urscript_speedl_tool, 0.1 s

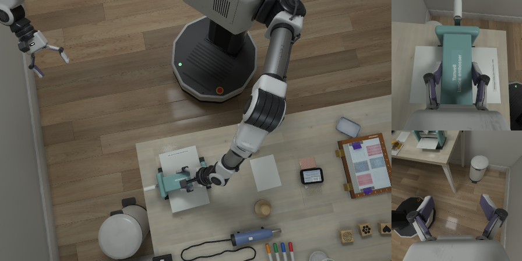R -507 1004 329, 41 62 -67, -88 7 -47, 96. L -49 1146 -81, -65 74 -15, -23 0 97, 60. Camera 1246, 1 99 10, 100 -1 0

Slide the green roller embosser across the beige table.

speedl(in_tool([0.000, 0.000, 0.000, 0.00, 0.00, 0.00]), a=5) # right
rq_move(0) # right
speedl(in_tool([0.009, 0.024, 0.008, -0.19, -0.01, 0.22]), a=5) # left
rq_move(141) # left
